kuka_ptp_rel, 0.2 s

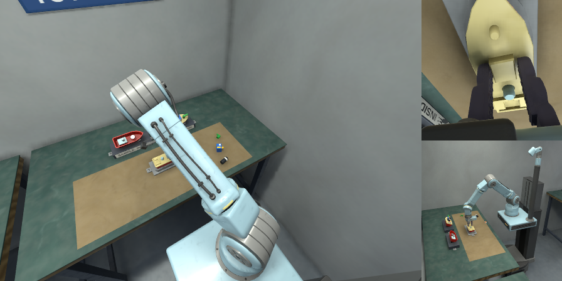R joints -24 46 -23 106 20 40 61, 559 62 54, -1 0 -100, -100 0 1, 24. Torso joints 528. Base. Camera 8 145 714, 58 -34 -74, -50 -86 0

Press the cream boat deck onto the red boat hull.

PTP_REL {A1 -0.02, A2 0.01, A3 -0.03, A4 -0.07, A5 -0.05, A6 0.08, A7 0.02}
GRIP(33.0)
